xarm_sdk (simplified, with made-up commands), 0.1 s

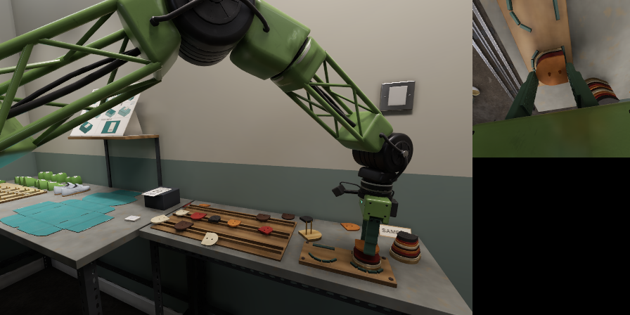R 1006 -258 56, -3 5 -100, 87 50 0, 51. Base. Camera 461 -479 357, 56 81 -14, 82 -57 -2
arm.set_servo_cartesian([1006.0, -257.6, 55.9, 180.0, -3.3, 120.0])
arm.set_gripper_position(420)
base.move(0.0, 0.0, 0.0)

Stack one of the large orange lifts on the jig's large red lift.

arm.set_servo_cartesian([1006.0, -257.6, 43.0, 179.9, -3.2, 120.0])
arm.set_gripper_position(351)
